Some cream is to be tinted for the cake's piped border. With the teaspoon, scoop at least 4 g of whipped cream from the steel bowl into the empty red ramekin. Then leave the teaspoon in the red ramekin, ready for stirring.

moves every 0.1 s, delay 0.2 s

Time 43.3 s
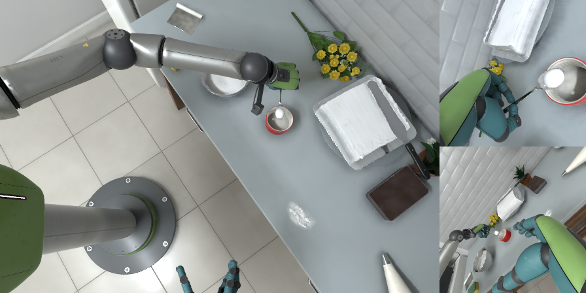C576 R489672223491515598597522505096t515488623i521606624m504606625r487607622l472604602e402709150 L543716350502596528400500505000t518463607i519445607m507456567r489458606l479459554e434661349

hold
hold
hold
hold
hold
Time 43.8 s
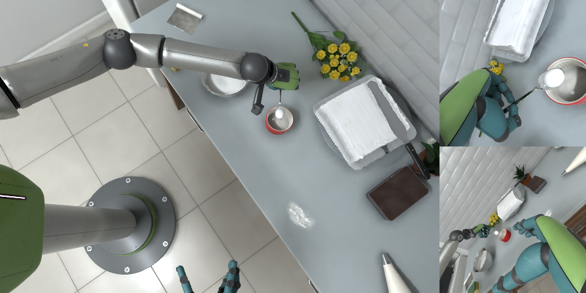C576 R489672223491515598597522505096t515488623i521606624m504606625r487607622l472604602e402709150 L543716350502596528400500505000t518463607i519445607m507456567r489458606l479459554e434661349

hold
hold
hold
hold
hold
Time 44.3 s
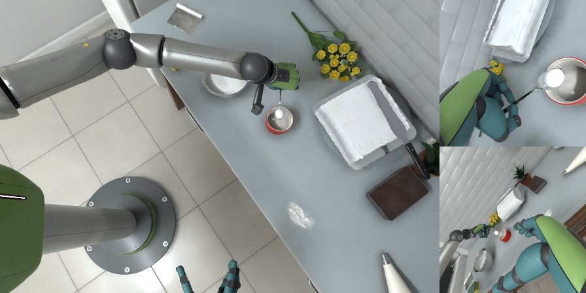C576 R489672223491515598597522505096t515488623i521606624m504606625r487607622l472604602e402709150 L543716350502596528400500505000t518463607i519445607m507456567r489458606l479459554e434661349

hold
L500499499502500500500
L500498498506500500500
L501496497510500500500
L501496496512500501500
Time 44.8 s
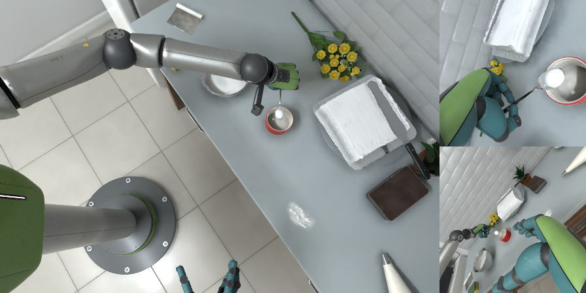C576 R489672223491515598597522505096t515488623i521606624m504606625r487607622l472604602e402709150 L542716350502595530400500505000t518463607i519445607m507456567r489458606l479459554e434661349

L500495493515500501500e506494494
L500495492518500501500
L500495492518500500500
L500496491518500500500
L501496491518500501500
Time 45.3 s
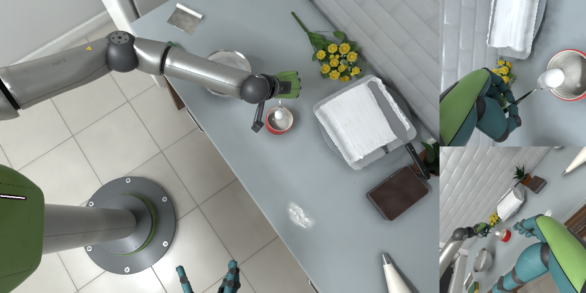C576 R489672223491515598597522505096t515488623i521606624m504606625r487607622l472604602e402709150 L543713347500583555400498504000t518463607i519445607m507456567r489458606l479459554e437659346

L501496490518500501500
L500498490517500501500
L500499489517500501500
L501500489518500500500
L501501488518500500500
